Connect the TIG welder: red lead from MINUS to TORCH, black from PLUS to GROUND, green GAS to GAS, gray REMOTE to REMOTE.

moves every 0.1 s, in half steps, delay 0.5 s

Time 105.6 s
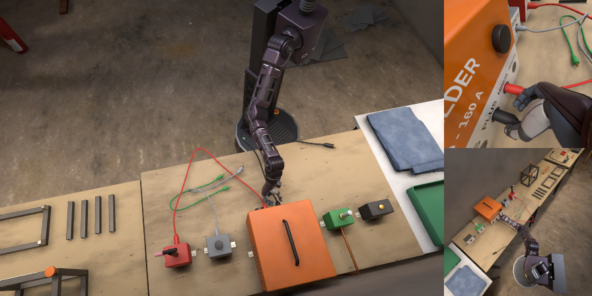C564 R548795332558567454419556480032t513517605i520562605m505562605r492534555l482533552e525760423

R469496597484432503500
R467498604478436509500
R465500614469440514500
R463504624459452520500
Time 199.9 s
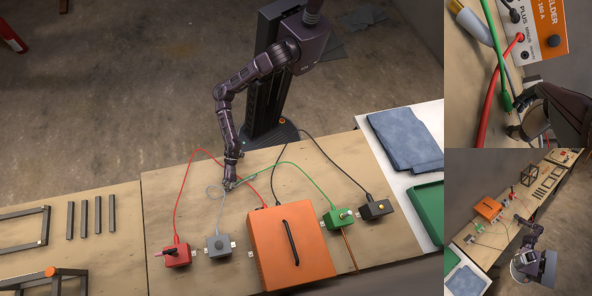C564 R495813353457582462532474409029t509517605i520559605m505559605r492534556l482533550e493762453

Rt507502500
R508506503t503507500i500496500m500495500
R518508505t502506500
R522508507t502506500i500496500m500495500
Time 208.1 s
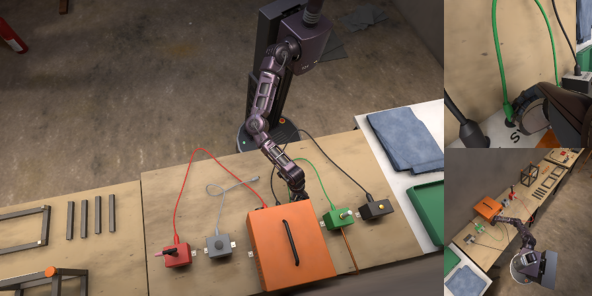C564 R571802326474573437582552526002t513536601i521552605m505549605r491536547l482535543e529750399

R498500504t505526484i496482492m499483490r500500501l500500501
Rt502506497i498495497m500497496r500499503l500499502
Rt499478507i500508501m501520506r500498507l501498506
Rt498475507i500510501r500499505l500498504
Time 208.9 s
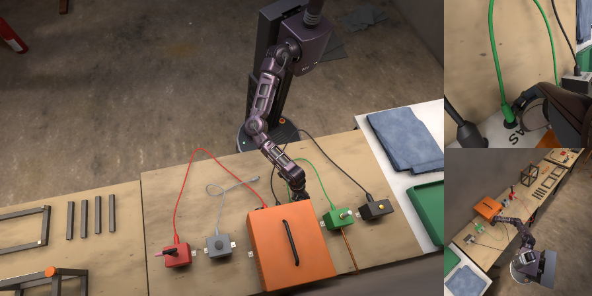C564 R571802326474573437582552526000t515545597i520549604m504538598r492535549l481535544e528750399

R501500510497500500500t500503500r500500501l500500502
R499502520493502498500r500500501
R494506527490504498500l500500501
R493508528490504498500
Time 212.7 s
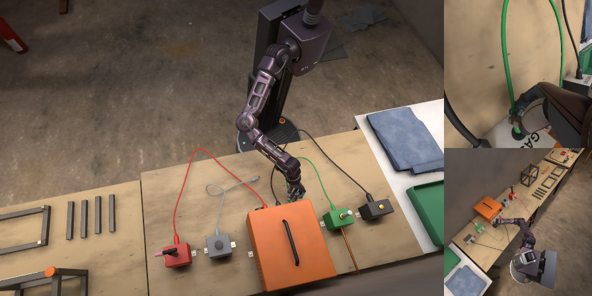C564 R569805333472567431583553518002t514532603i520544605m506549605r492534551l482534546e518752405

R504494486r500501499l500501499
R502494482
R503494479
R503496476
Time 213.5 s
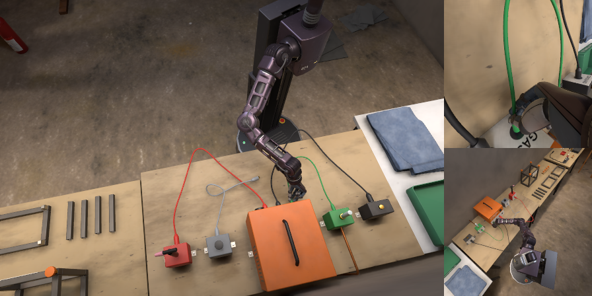C564 R570804333472568432583553518002t514532604i520544605m505549605r492534548l482535543e520752404

hold
R501494480
hold
hold
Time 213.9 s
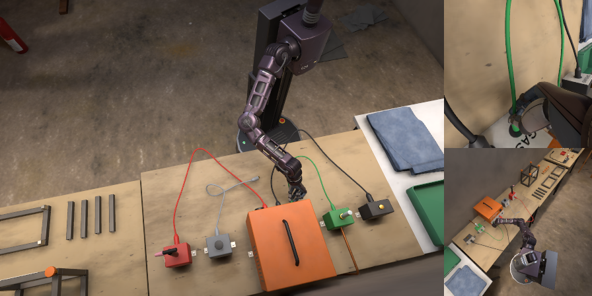C564 R569804331472568432583552518002t514532604i520544605m505550606r492535547l482535543e521752403

R501496486
R500496492499500499500
R500498497500500500500
R501498501t506541472r499501500
R500498503t504532481i496485492m499482489r500500501l500500501
Rt500510496i499500498m500495496r500499505l501498504
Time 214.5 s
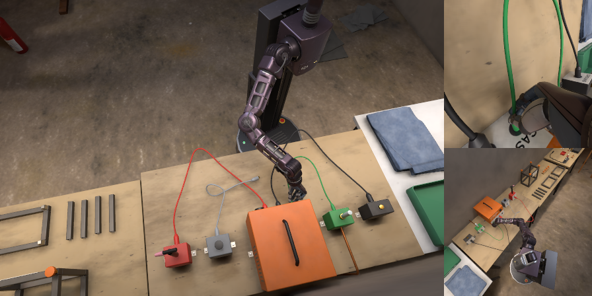C564 R569803331472568432583552519002t514532603i520544605m505550606r492535547l482535543e521752403

Rt499493500i500510500m500505499l501497505
Rt499490501i501511500m501506500r500499507l501498505
R504498502t499488501i500511500m500505500
Rt499493501i500506500r500499502l500500502
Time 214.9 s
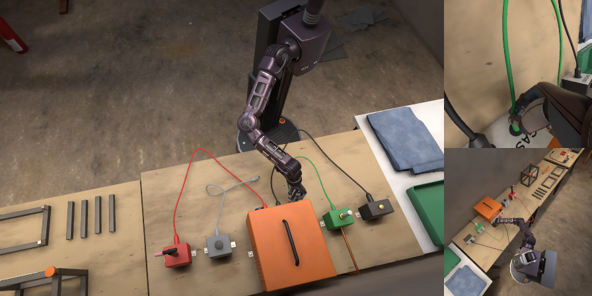C564 R569803331473568432583552519002t514532604i520544605m505550606r492536547l482535543e520752404

Rt500498500i500501500m500501500r500500501
Rt500498500i500501500m500502500l500500501
R502496506
R504490510
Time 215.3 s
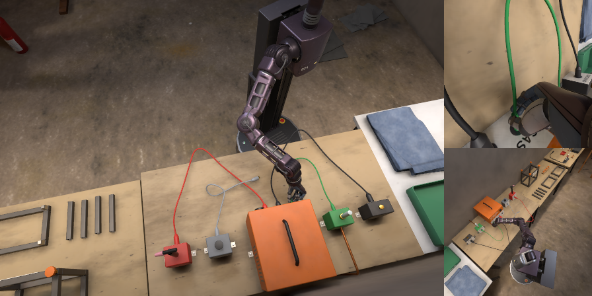C564 R569803331473568432583552519015t513526604i520553605m505555605r492534554l482533548e520752404

R509474522
R512456535501500499500
R503440546509502492500
R486434550519506483500
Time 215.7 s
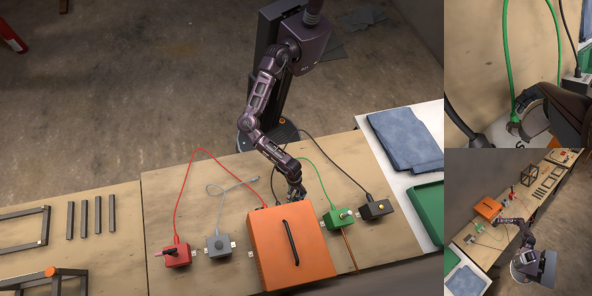C564 R569803331472568432583552519022t513522604i520557605m505557605r492534555l482533549e520752404

R460450549532510469500
R441472545541512456500
R431490540543518449500
R431494537543524449500
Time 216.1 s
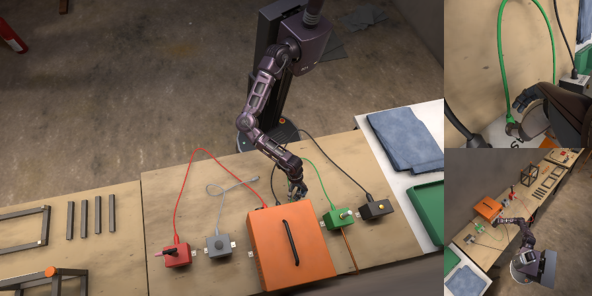C564 R571799335473568432583552519025t513520604i520558605m505558605r492534555l482533550e518750404

R439496530544532456500
R449496524546540464500
R461500516547546474500
R468502512548548482500
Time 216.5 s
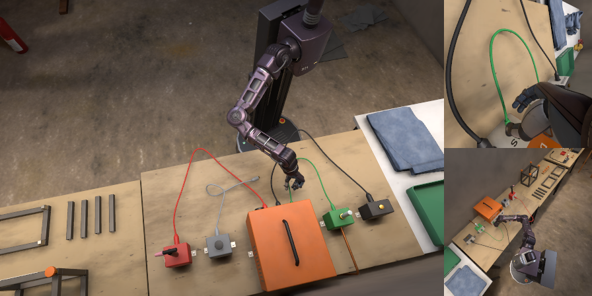C564 R565791344482582446591534522025t513520604i520558605m505558605r492534555l482533550e507743407

R470504511548548482500e493490504
R470506511546550480500
R470506511545550476500
R471506512543550473500
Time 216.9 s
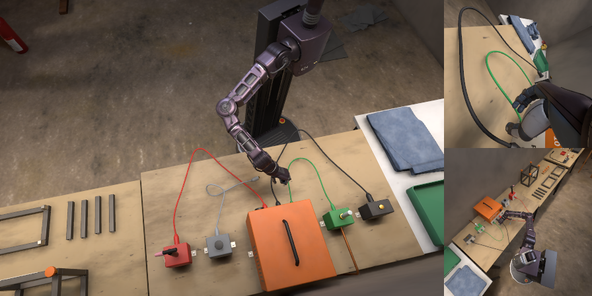C564 R554791351501596473600501508025t513520604i520558605m505558605r492534555l482533550e497737413

R468506512539550468500
R468506512536550468500
R469506514533550468500
R472506514527548468500e479516537
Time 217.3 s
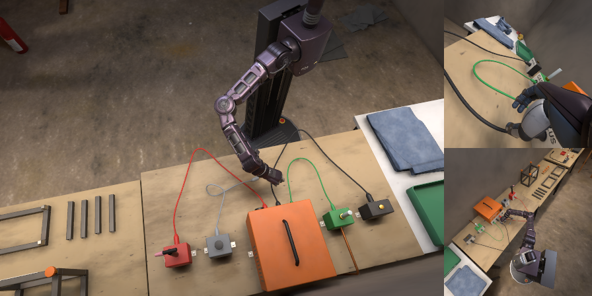C564 R548791353511599502596490475025t513520604i520558605m505558605r492534555l482533550e495735415

R477506513523542472500e483528544
R481506512517532477500e491538541
R491502508509518486500
hold
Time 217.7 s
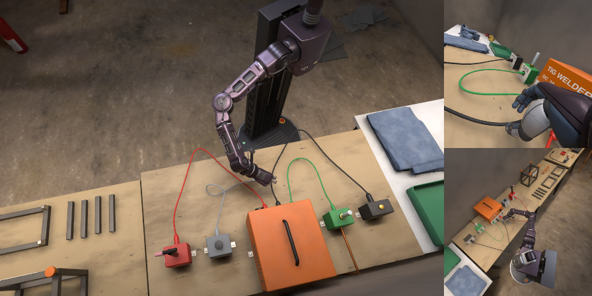C564 R543793356533592520580484443025t513520604i520558605m505558605r492534555l482533550e492735419

hold
R503500500500500500500
hold
B499497500
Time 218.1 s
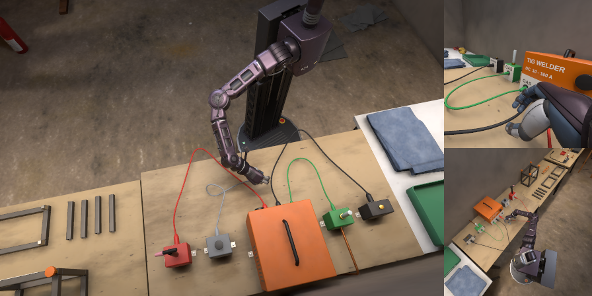C564 R538793358557579522556482419025t513520604i520558605m505558605r492534555l482533550e488740427

B495487500
B490473500
B486461501
B484454501
B483453500
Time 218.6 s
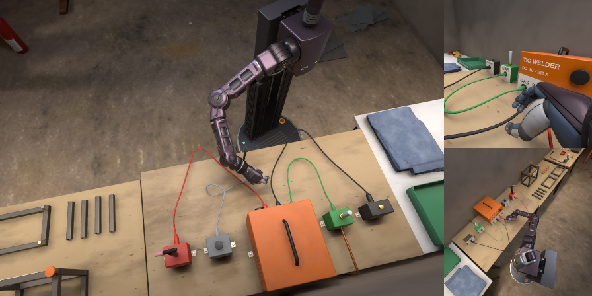C564 R538793358559578521555481418025t513520604i520558605m505558605r492534555l482533550e488740427

B484457500
R507496505 B488467500
B493481500
hold
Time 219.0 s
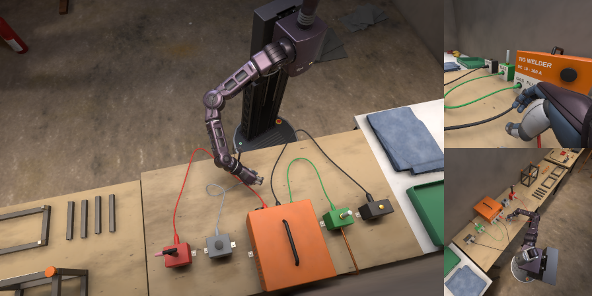C564 R529793356558578521555481418025t513520604i520558605m505558605r492534555l482533550e479741425

hold
hold
hold
hold
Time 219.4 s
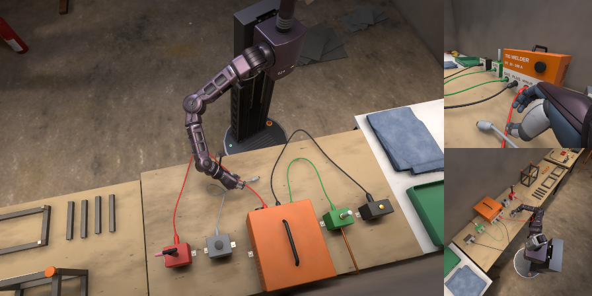C564 R510794352559578521555481418025t513520604i520558605m505558605r492534555l482533550e460740421

hold
hold
hold
hold
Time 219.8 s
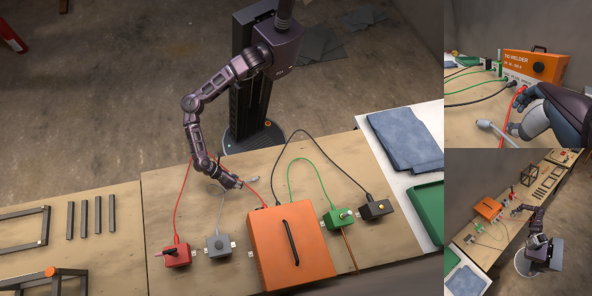C564 R510793353558578521555481418025t513520604i520558605m505558605r492534555l482533550e459740421

hold
hold
R524506508499504501500
R549512518497506505500
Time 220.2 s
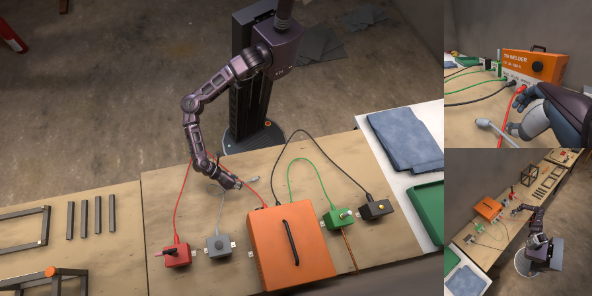C564 R509793352559578521555481418025t513520604i520558605m505558605r492534555l482533550e459740421

R576522531495510507500
R587532535494510508500
R575556533497508505500
R554574524e523546501
R533574516499502501500
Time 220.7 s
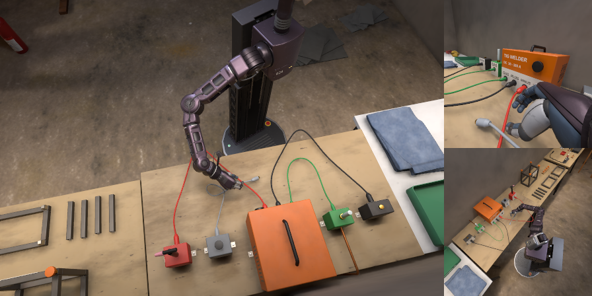C564 R510794352559578521554481418025t513520604i520558605m505558605r492534555l482533550e459740422

R523560511t500504500i500497500m500496500
R512538508
R507520505t500504500m500496500
Rt500503500i500497500m500495500
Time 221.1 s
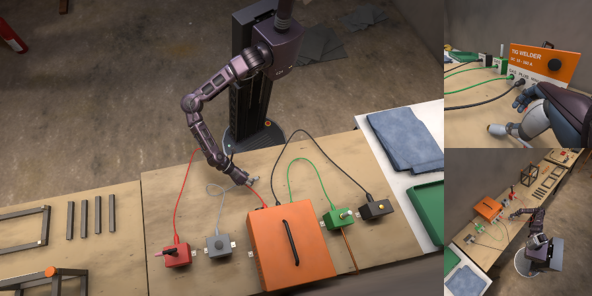C564 R525802359556582515550482415025t513520604i520558605m505558605r492534555l482533550e460744423

Rt500503500
Rt500498500i500497500m501500500
Ri500497501m500501500
Ri500497501
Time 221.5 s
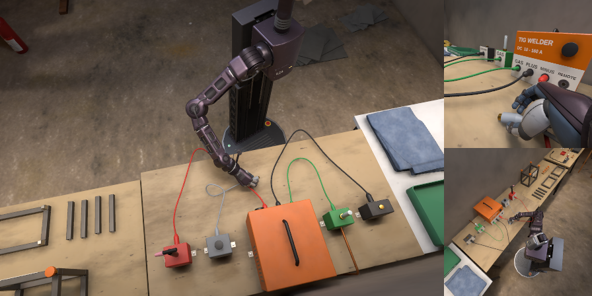C564 R528812360556582514550481415020t513523604i520556605m505556605r492534555l482533550e463750424

Ri500496500
R500486500t500501500i500498499m500499499
R500468500501500501500t501509498i499496498m500495498r500500499l500500499
R498444491508500509500t501513497i499495498m500494498r500500497l500500498
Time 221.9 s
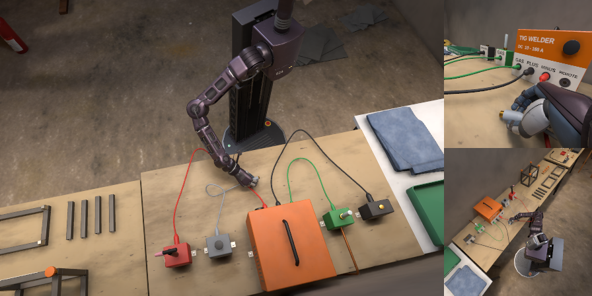C564 R528813360556582514550481415016t513524604i520553605m505553606r492534555l482533550e463751424

R495428480519500521500t501510498
R491428465531502532500t499496501i501503501m500502501r499500500l501500500
R484442458542504541500t499497503i501500502m500498502r500500502l500500502e518428436
R480462456546518539500t499498502e527482458
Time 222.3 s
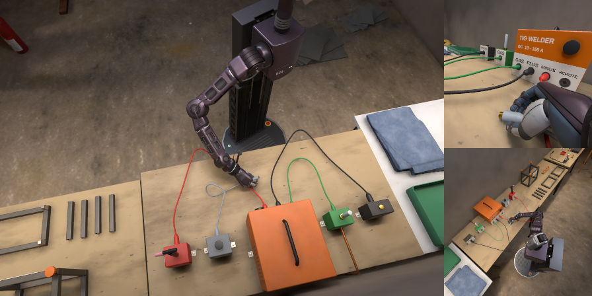C564 R528812360556582514550481415017t513522604i520550605m505554605r492534555l482533550e463751424

R481476461545532535500t500502501i500496501
R486486469540548524500t500506500i500495500m500495500
R491496478532556515500m500495500
R494500484528560507500t500505500
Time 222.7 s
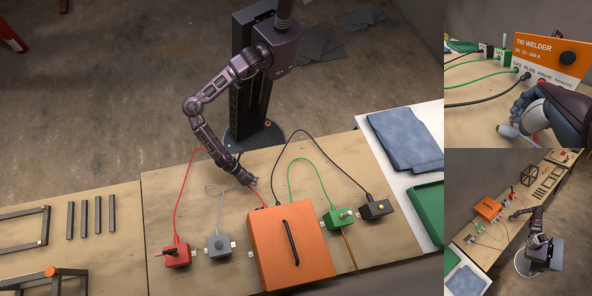C564 R527800357544586526551500414006t513530603i520547604m505550604r492534554l483533548e462730411

R494502487527562503500t500505498i499496498m500497498
R494502487526562499500t501514495i498492497m499493496r500500498l500500498
R494504487526562496500t502520491i497490496m499491495
R494504487525562492500t501510496i498496498m500495498r500500497l501500498
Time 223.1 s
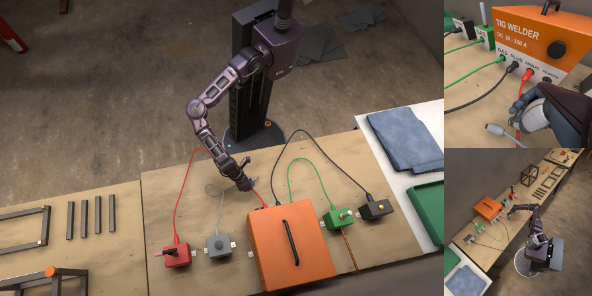C564 R523795350534584542529533410000t513532605i520544606m505545606r492534555l482533550e466732407

R495504488525562489500t500502499i499499499m500499499l501501498
R494504490523562487500m500499500r500500498
R494504490522562486500t501503499m499499500r500500498l500500498
R494504490519562483500r500501498l500500498
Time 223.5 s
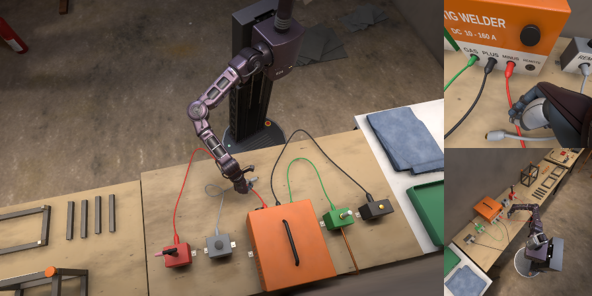C564 R522796348547579540497547412000t512535604i520541605m505542605r492534555l482533550e467732406

R495504491517562480500l500500499
R495502491513562478500i500501500
R496502493511562477500r499500500
R496504493510562475500
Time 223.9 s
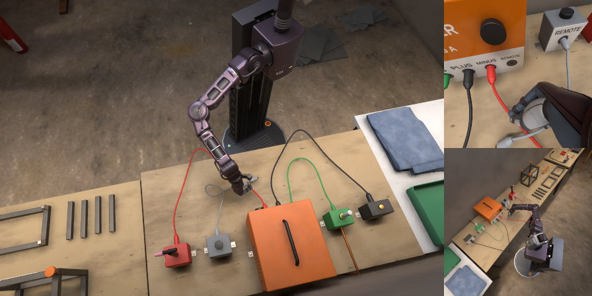C564 R521796345566569529468561428000t512535604i519540605m505542605r492534552l483534547e467733406

R496504493507562475500t501503498i501501500m500499499
R498506491503562473500
R499506490500562473500
R504516472498558477500
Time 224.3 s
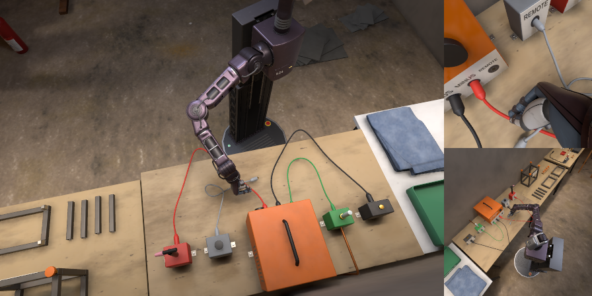C564 R520797342581558507452573452000t512535604i520540605m505541605r492535550l482534546e465732407

R511530450498554483500r500500501
R516538437496542490500
R516536440499528496500
R511522461500516500500
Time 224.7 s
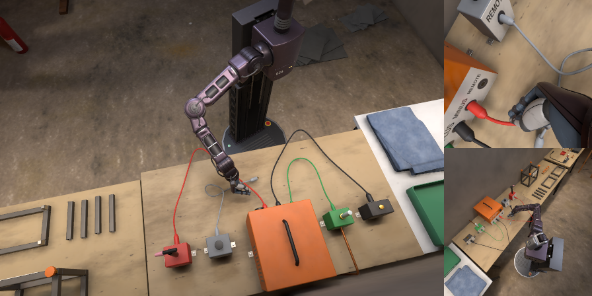C564 R519798339586542471451585478000t512534603i520540605m505541605r491535550l482534546e463730410

R507510483
hold
R501498501
hold
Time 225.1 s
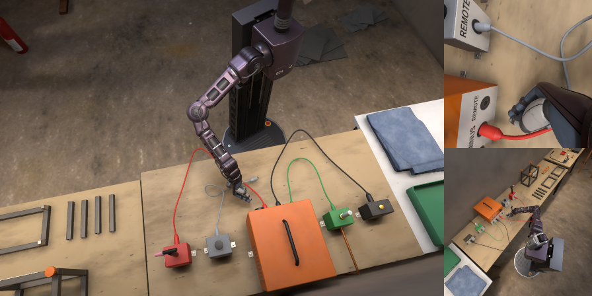C564 R521803329577533445456589491000t512534603i520540605m505541605r491534551l482534546e469742409

R500496503499496501500t500503500i501502501
R498492507496486504500t500497500i502508502m501505500r500500501l500500501
R495486512493474507500t500489501i502514502m501513501r500499503l501499502
R493480519490460509500t500485501i501517501m500516501r500499504l501498503
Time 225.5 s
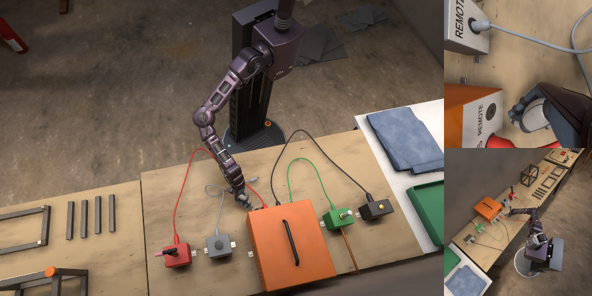C564 R522805325574533441455589494000t512534603i520540605m505541605r491535551l482534546e471745408

R492476524487450512500i500516500l500499502
R491472526484442512500t500493500i500512499
R491468526481438512500i499504499l500500501
R490468528478438509500l500500501
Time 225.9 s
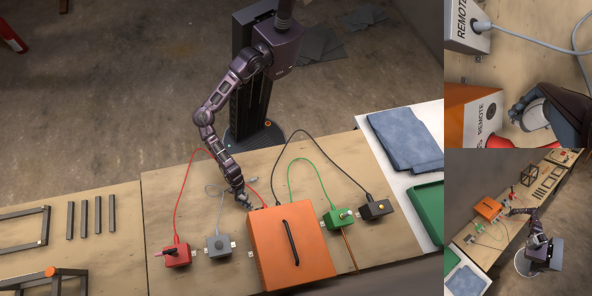C564 R521804325575533443455589492000t512534604i521542605m505542605r491534551l482534546e471744408

R490468528478436506500t501500500i499498499
R493470528477436504500l500501501
R496470528477436504500t500501500
R497476527477438507500
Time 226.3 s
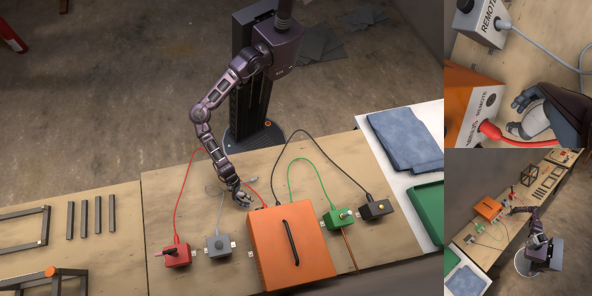C564 R520800330588535468455583468026t512520604i521560606m505558606r491533555l482532549e466737409

R496482525475440514500
R496494522472444522500
R497504521469450528500
R500508521463454528500
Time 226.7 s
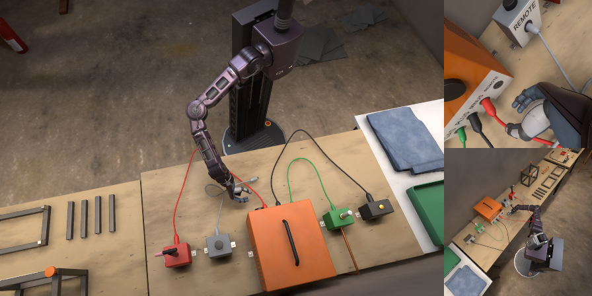C564 R518794336593537500470575441026t513520604i520558605m505558606r491533555l482533550e464736411

R499512523459454526500
R499512523456454520500e487486509
R499514523454454514500
R499514523453456507500
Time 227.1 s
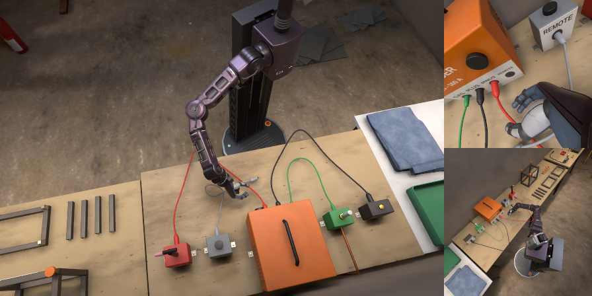C564 R517792341585546524487564424025t512520604i520558605m505558606r491533555l482533550e464737411

R497514524452456500500
R496516525452456494500
R494516524454456487500
R494516524457458482500
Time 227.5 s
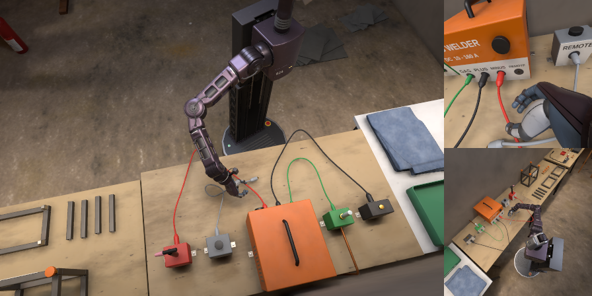C564 R515795345567566533503542409025t512520604i520558605m505558606r491533555l482533550e463734412

R496514520464462481500
R498512515471470483500
R499508511481478488500
R501504507491488492500
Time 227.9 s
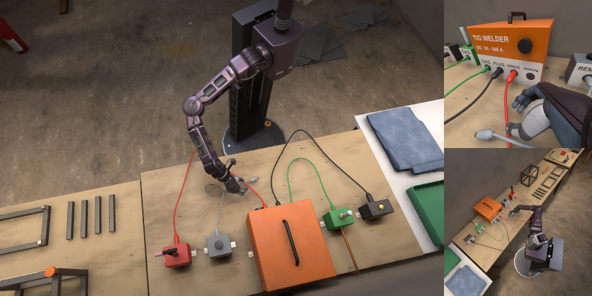C564 R514798349557577529530513405025t512520604i520558605m505558606r491533555l482533550e460737416

hold
hold
R515498508495504507500
R529496514494508514500
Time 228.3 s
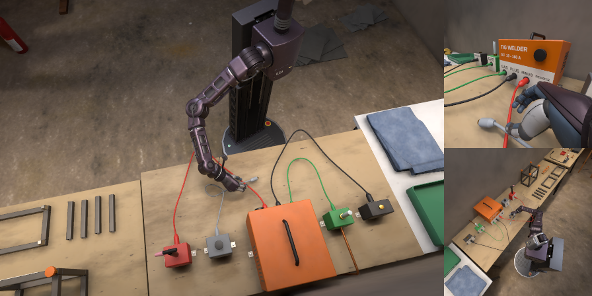C564 R513801352560576524553485416025t512520604i520558605m505558606r491533555l482533550e465752423

R545494524490514522500
R556498530487518525500
R556524530488514519500
R548552527494508511500e503500497
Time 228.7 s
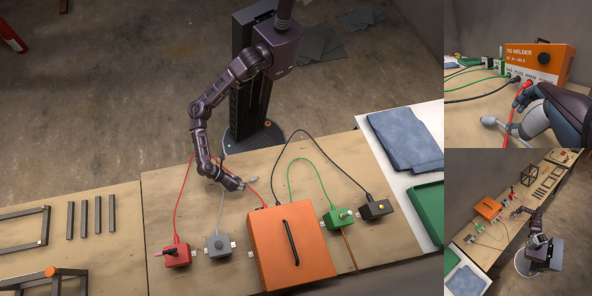C564 R513801353561575524555481419025t512520604i520558605m505558606r491533555l482533550e465753423

R534562518498504504500
R522552510t500504500i500495500m500494500
R512534505
R505518503t500504500i500494500m500494500
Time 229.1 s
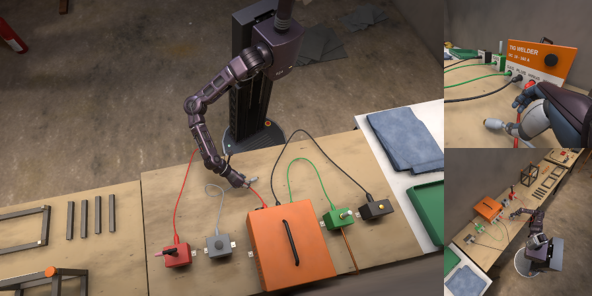C564 R521801357552585514550483415025t512520604i520558605m505558606r491533555l482533550e459746426

Rt500504500i500494500m500494500
R501502501t500504500i500494500m500494499
Rt500504499i499497499m500497498
Rt501514496i498492497m500492496r500501498l501500498
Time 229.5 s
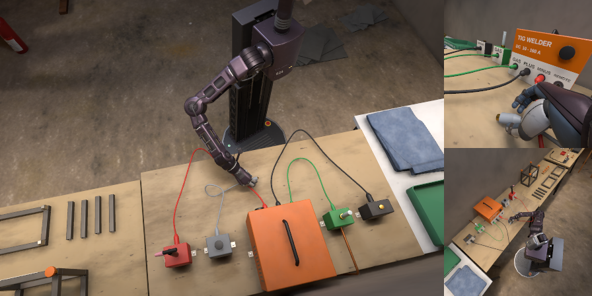C564 R526811360550586511548483414024t512521604i520557605m505557606r491533555l482533550e461750426

Rt502523492i497488496m500488495r500500497
R501490501t503524491i498487495m500488494
R500470500r500500498l501500498
R500438500t502521493i498490496m499490495r500500498
